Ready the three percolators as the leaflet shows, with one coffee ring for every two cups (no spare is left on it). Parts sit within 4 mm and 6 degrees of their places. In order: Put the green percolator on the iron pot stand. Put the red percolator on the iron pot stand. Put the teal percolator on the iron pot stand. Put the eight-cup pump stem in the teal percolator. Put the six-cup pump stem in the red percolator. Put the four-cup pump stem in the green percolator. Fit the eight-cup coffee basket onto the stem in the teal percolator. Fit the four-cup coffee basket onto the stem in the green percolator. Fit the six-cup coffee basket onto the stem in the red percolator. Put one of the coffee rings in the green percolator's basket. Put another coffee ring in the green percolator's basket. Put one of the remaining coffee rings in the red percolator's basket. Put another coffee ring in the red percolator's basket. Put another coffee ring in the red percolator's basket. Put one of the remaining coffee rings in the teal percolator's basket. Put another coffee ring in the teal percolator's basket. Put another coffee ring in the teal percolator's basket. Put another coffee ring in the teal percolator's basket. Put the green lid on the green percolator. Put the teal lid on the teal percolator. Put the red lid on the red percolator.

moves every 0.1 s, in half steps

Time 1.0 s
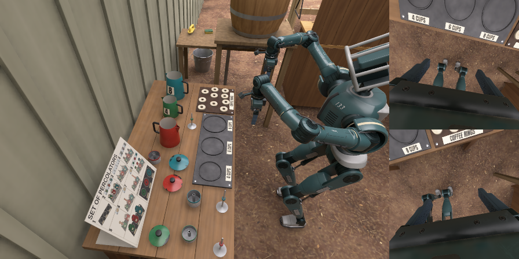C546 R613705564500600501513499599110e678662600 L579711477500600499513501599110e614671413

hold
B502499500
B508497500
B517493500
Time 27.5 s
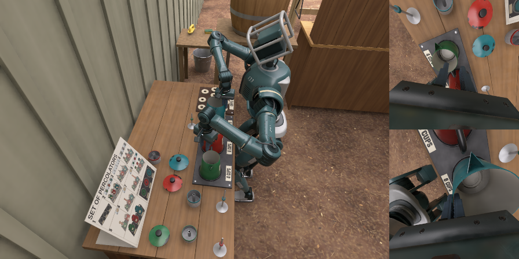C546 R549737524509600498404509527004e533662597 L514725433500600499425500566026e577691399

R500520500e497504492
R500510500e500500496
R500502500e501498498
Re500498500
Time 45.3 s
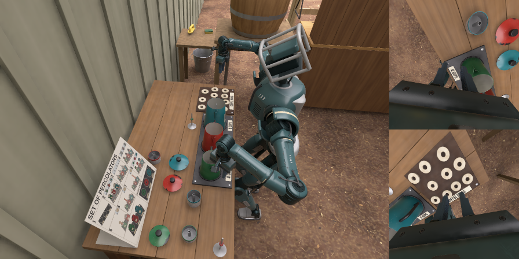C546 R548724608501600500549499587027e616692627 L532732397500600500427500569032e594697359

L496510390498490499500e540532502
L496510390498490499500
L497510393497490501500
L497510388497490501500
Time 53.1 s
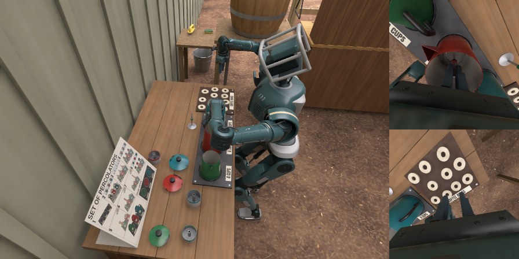C546 R548724608501600501549499587027e616692627 L529748479500600499451500587007e529675406

L500500500
hold
L500500500500500500517
hold
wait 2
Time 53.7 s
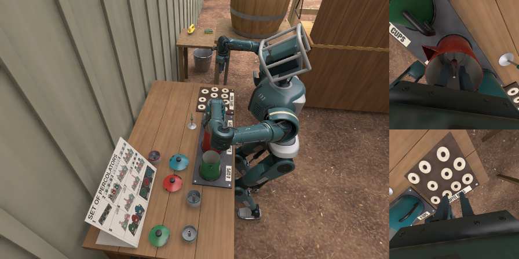C546 R548724608501600501549499587027e616692627 L529748479500600499451500587024e529675406

L500496500
L500476500
L499454502
L491432511e508462506
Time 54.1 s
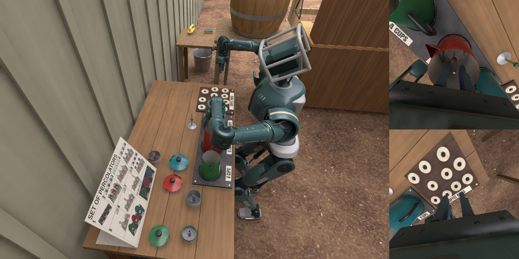C546 R547724608501600501549499587027e616692627 L529743479500600499451500587024e530673406

L481424525
L462450554
L443490578500500500508
L435516588
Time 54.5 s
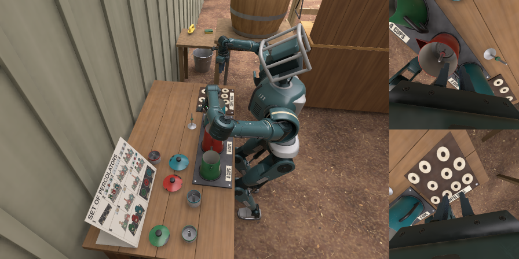C546 R548724607501600501549499587027e616692627 L521733490500600499450501587024e527668416

L434524590
L434530590500500500500
L434534590
L437536584
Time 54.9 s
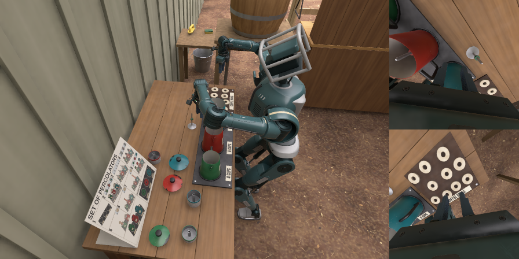C546 R547724608501600501549499587027e616692627 L508738509501600499450501587032e523674437

L441534579
L451530566
L465522546
L482512523
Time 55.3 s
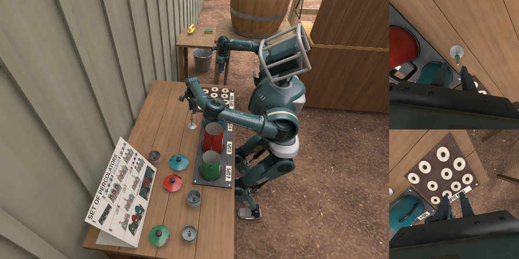C546 R547724608501600501549499587027e616692627 L497744523501600499450501587032e524681454

hold
hold
hold
L499516502
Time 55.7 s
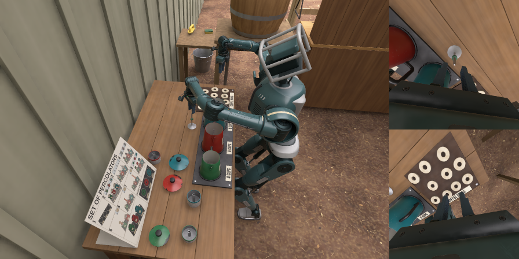C546 R548724608501600501549499587027e616692627 L497745524500600499451501587032e524681455

L500534504
L501548503
L500552500500500500468
L500544500
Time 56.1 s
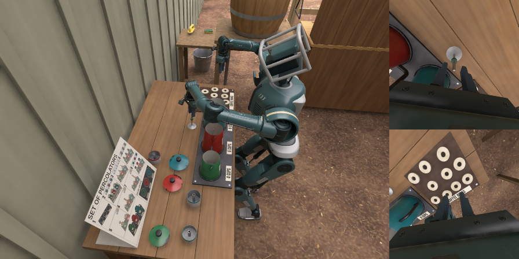C546 R548724608501600501549499587027e616692627 L497754524500600499451501587031e523686456

L500530500e501506503
L500514500
L500504500
hold
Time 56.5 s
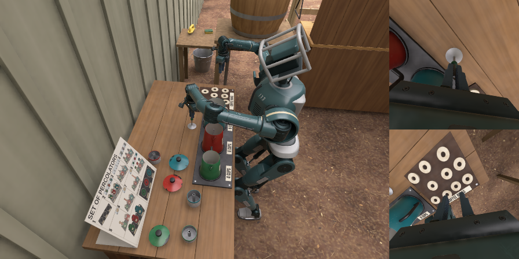C546 R548724608501600501549499587027e616692627 L497758524500600499451501587007e524687456

hold
hold
L500498500
L500484496
L498466488
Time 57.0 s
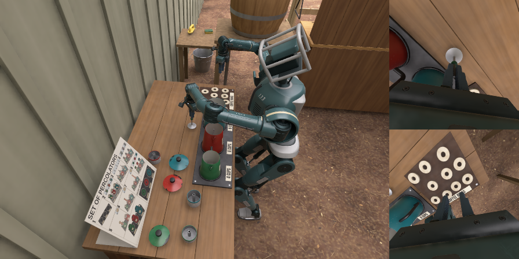C546 R547724608501600501549499587027e616692627 L497756524500600499451501587007e523686456

L498452469
L497446449
L495440429
L494436415
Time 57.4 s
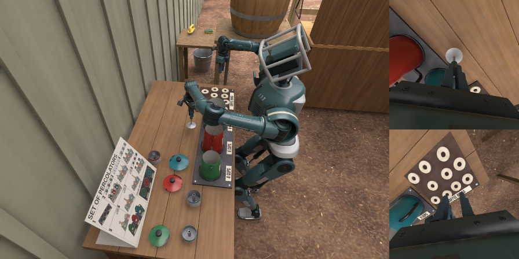C546 R547724608501600501549499587027e616692627 L496745514500600499450500587007e522679444

L494434411
L496434412
L499438409
L502440408
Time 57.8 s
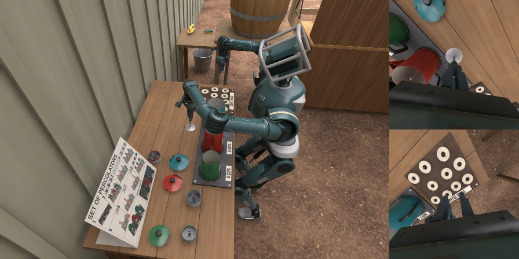C546 R548724608501600500549499587027e616692627 L495731494500600499451500587007e524672425

L509446406
L516452405
L526458401e542480409
L535466402
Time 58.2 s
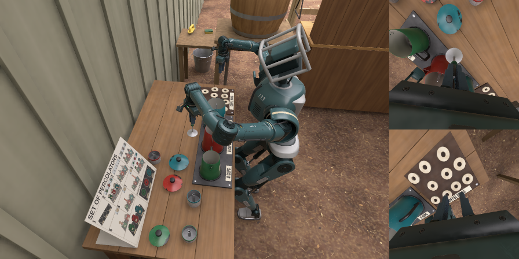C546 R547724608501600500549499587027e616692627 L500719471500600500450500587007e531667406

L543474403
L551480404
L556488407
L561496411
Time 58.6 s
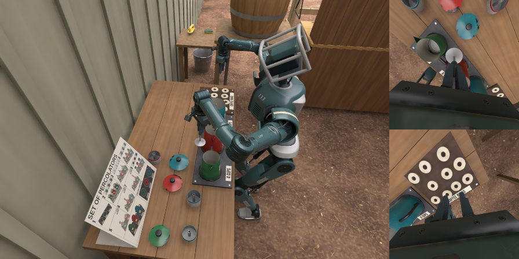C546 R548724608501600500549499587027e616692627 L511716450500600500450500587007e544669387

L562500413
L561500417e573524433
L549500434
L535500454
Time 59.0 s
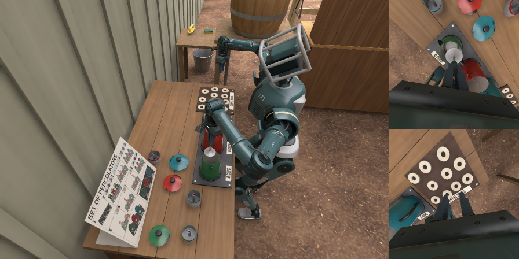C546 R548724607501600501549499587027e616692627 L522716435500600500451500587007e559674372

L516502476
L505500493
L500500500500500500500
hold
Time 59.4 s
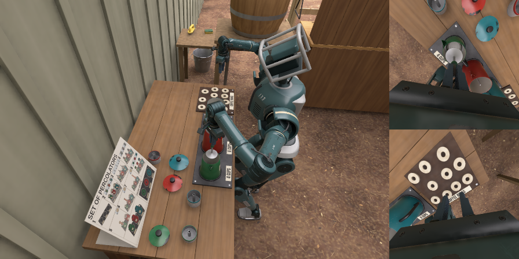C546 R548724608501600501549499587027e616692627 L524716433500600500450501587007e562676370

L500504500
L500520500
L499542502
L499568502
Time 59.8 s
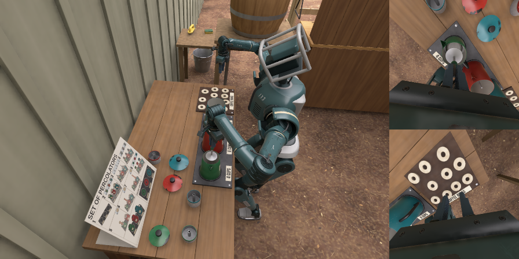C546 R548724608501600501549499587027e616692627 L524722433500600499450501587007e562677369

L498588499
L498596499
L500596500e502520494
L502576501
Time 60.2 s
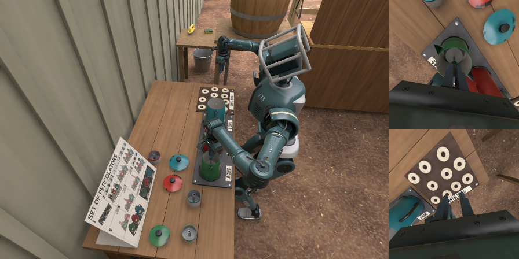C546 R548724607501600501549499587027e616692627 L524740433501600500451501587007e562683368

L500554500
L500542500
L500534500
L500528500
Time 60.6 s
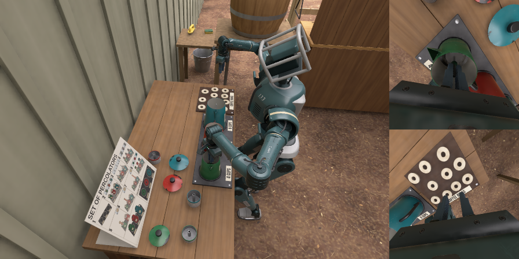C546 R547724608501600501549499587027e616692627 L524750433500600500451500587007e561686369

L500522500
L500514500
L500506500
hold
hold
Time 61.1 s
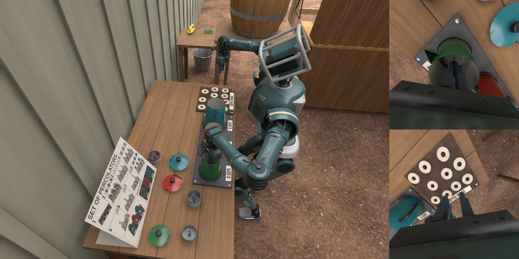C546 R548724608501600501549499587027e616692627 L524754433500600500451500587007e560686369

L500500500500500500517
hold
hold
hold
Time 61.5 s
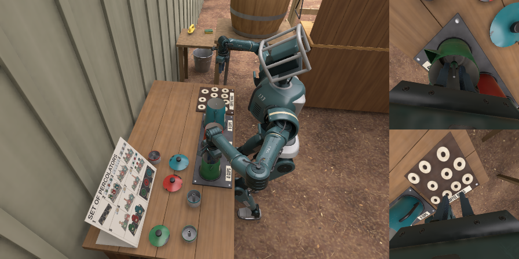C546 R548724608501600501549499587027e616692627 L524754433500600500450500587024e560687369

hold
hold
L500488500
L500468500
L497446492
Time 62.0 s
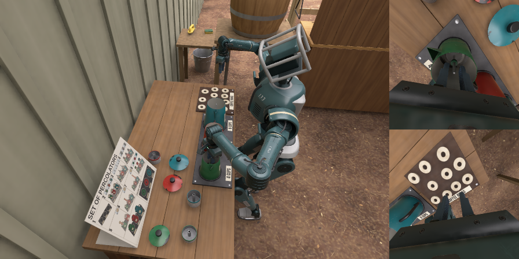C546 R547724608501600501549499587027e616692627 L524750433500600500450500587024e561686368

L491430481500502500500
L479436457500504500500
L465462429500506500500
L455492410500506500505
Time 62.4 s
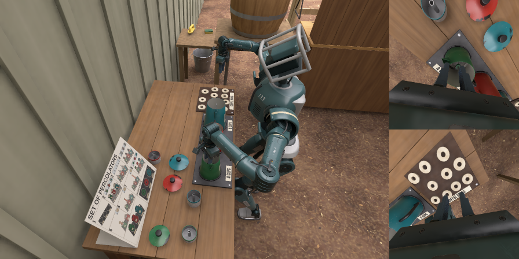C546 R548724608501600501549499587027e616692627 L519738424500600500453500588024e567685366

L454518407500506500500
L455534410498508499500
L456546412498508499500
L457554417499508502500e507506499
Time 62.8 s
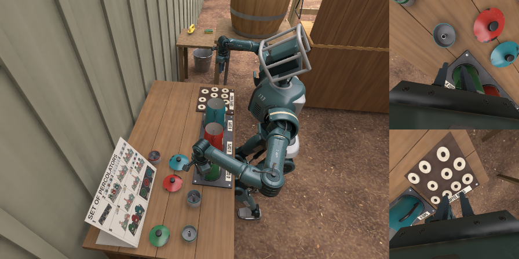C546 R548724608501600501549499587027e616692627 L508746402501600500458500591029e572689363

L460558420499506502500e503502499
L468550432497506501500
L477538451
L484524472499502502500
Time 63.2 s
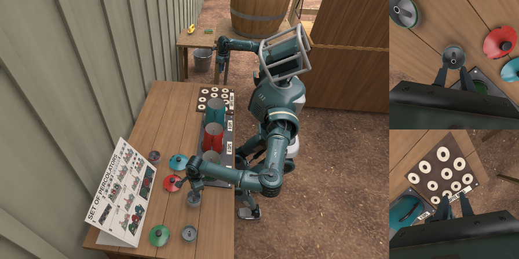C546 R547724608501600501549499587027e616692627 L502755389501600500462501592029e571689363

L492510488
L499502497
hold
hold
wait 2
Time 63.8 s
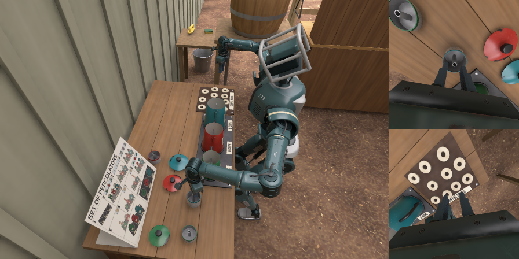C546 R548724608501600501549499587027e616692627 L502756388500600500462500592029e571690363

L499500502
hold
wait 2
L499514502
L498528504
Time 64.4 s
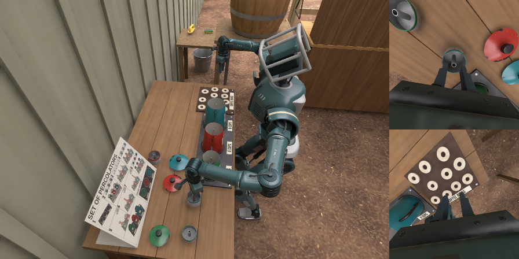C546 R548724608501600501549499587027e616692627 L501758389500600500462500592029e571690363

L499538502
L500542500
L500536500
L500526500
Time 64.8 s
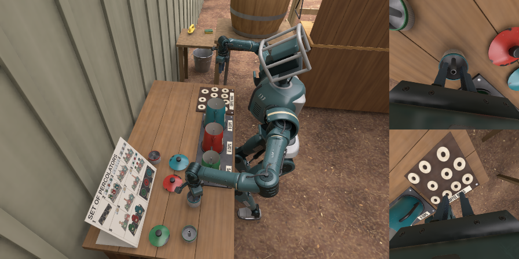C546 R547724608501600501549499587027e616692627 L501766389500600500462500592029e569691364

L500514500
hold
hold
L500498500500500500479
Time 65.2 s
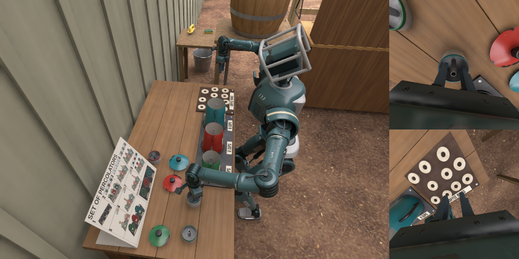C546 R548724608501600501549499587027e616692627 L501767389500600500462500592029e569691364

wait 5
L500500500500500500495
hold
hold
L500498500
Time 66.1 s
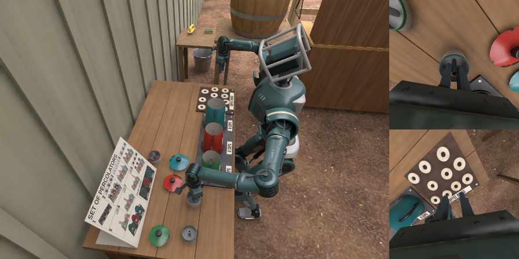C546 R548724608501600501549499587027e616692627 L501767389500600500462500592013e569691364

L500492500
L501472503
L502450505
L505426519
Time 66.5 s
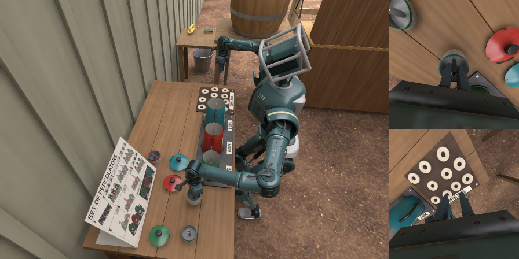C546 R548724608501600501549499587027e616692627 L502759390500600500462500592013e570691364

L508410538
L513410557
L518418570
L520422578e478470512
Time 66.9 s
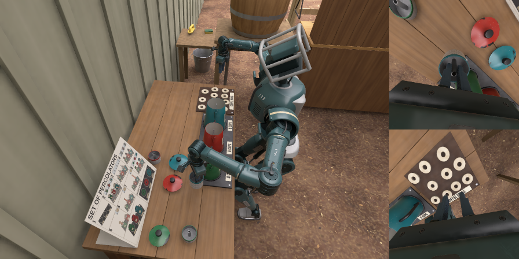C546 R548724608501600501549499587027e616692627 L504742401500600499462500592013e570688364

L520426582
L521426585
L521432585
L520436591
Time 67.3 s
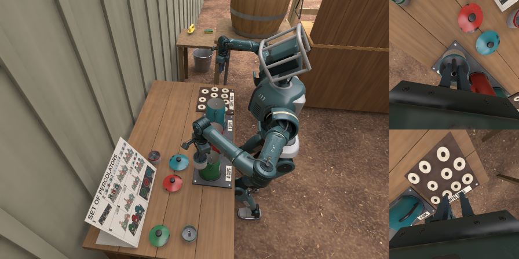C546 R548724607501600501549499587027e616692627 L509725421500600499462501592013e563681368

L521444595
L523452596
L525458601e451454549
L526468604e451452555
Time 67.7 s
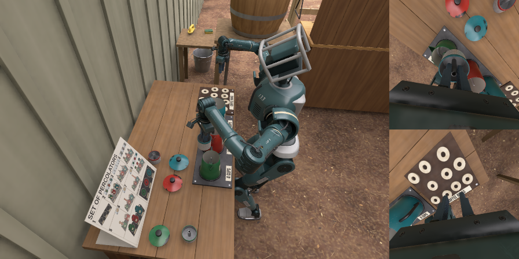C546 R547724607501600501549499587027e616692627 L514715443500600499462501592013e553672377

L526476609e450456563
L525486610503502499500e449462570
L525492610e451466577
L525496610e453468582
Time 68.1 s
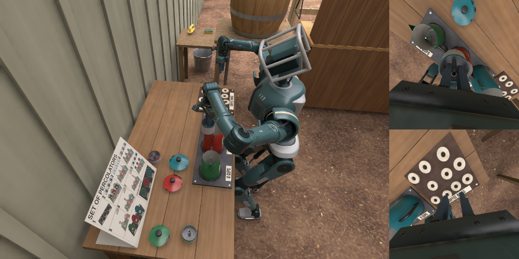C546 R547724608501600501549499587027e616692627 L520712466500600499462501593013e542663392

L525500610e457470593
L525500610
L525500610
L526500609
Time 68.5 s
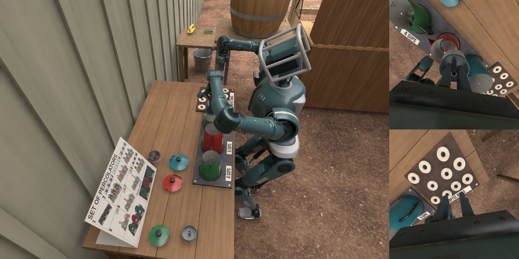C546 R548724608501600501549499587027e616692627 L526712490500600499462501593013e533657413

L526500609e483482603
L524500608e491484605
L522500602e497490601
L520500582
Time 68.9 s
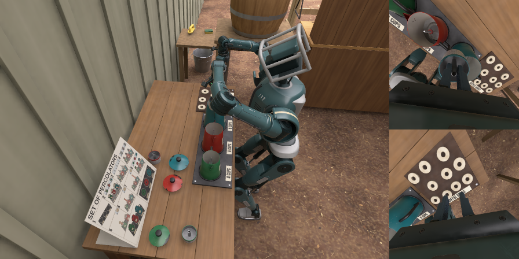C546 R548724608501600501549499587027e616692627 L531712513500600499462501593013e531654436

L514500556
L505498528
L501500509
hold
hold
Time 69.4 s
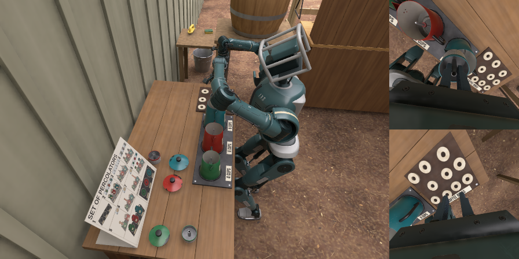C546 R547724607501600501549499587027e616692627 L533712518500600500462500593013e531654443

hold
hold
L504506517
L509512536
L509520545498500499500
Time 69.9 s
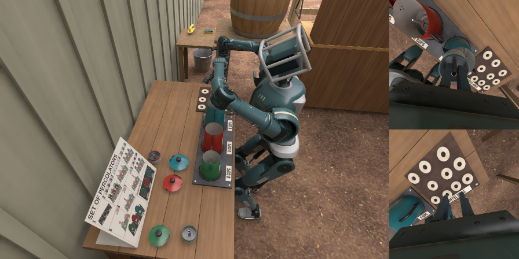C546 R547724607501600501549499587027e616692627 L533713520500600500462500593013e531655447

L509524541
L505526524
L502524510
L499524502
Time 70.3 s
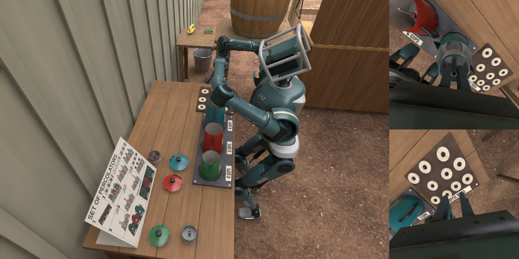C546 R548724608501600501549499587027e616692627 L535719527500600499462501593013e531658453

L500526500
L500528500
L500530500
L500540500e496510505
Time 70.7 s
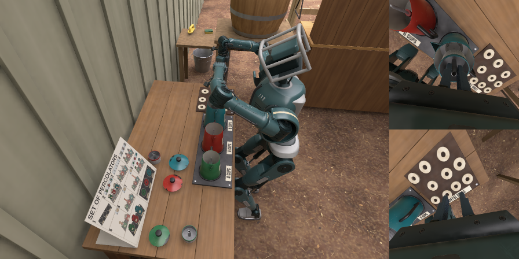C546 R548724608501600501549499587027e616692627 L535724527500600499462501593013e530660453

L500550500
L500548500
L500544500
L500536500
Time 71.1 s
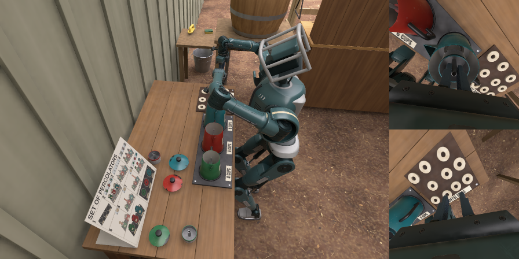C546 R547724608501600501549499587027e616692627 L535735527500600499463501593013e528664455

L500526500
hold
hold
L500500500
hold
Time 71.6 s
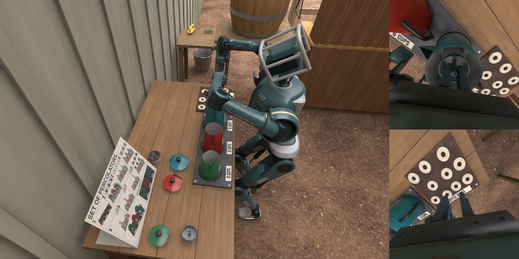C546 R548724608501600501549499587027e616692627 L535739527500600499462501593013e528666455

L500500500500500500511
hold
hold
hold
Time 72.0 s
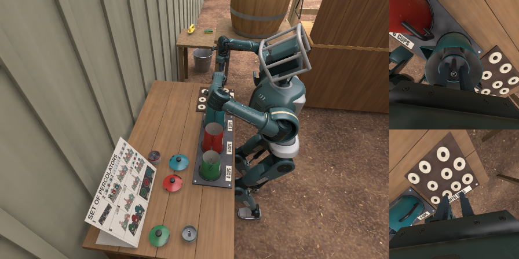C546 R548724608501600501549499587027e616692627 L535739527500600499463501593024e528666455

L500496500
L500478500
L499454497
L496436479500498500500
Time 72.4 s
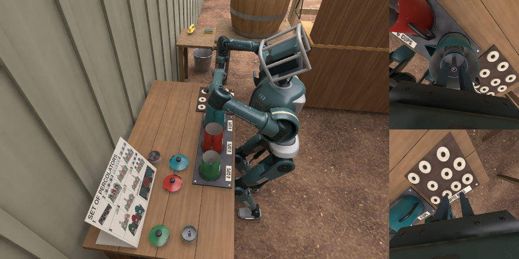C546 R548724608501600501549499587027e616692627 L535732527500600499462501593024e529664454

L491432455
L484452424500492500500
L480482403500488500505e501482405
L478500391500488500500e504492393
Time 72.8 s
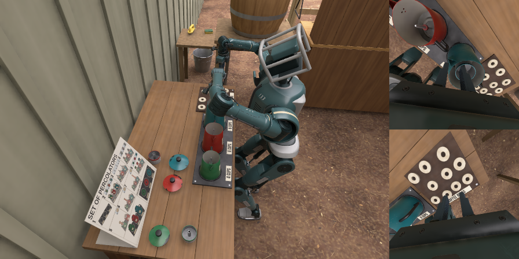C546 R548724608501600500549499587027e616692627 L531724512500600500458500591026e529658438

L478506393498488499500e507500395
L478506391498488499500e514506395
L478506393498490499500e520510396
L478508393500490500500e527516399
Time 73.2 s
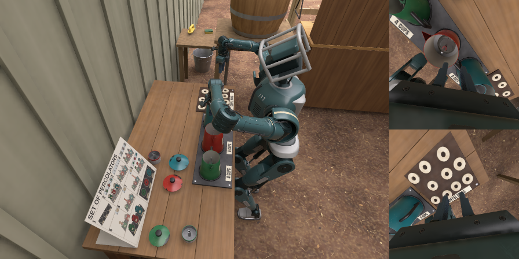C546 R548724608501600500549499587027e616692627 L526725486500600500449500586029e532659415

L476512392498490499500e534520399
L478514393498490499500e538524403
L478516391498490499500e545528408
L478518393500490500500e550534412
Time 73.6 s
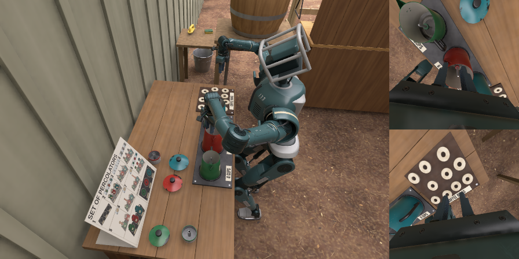C546 R548724608501600500549499587027e616692627 L521728463500600500443501582029e540664394

L478522393499488502500e554538418
L477524395497488501500e557534426
L479526396498488499500
L477528395498488499500
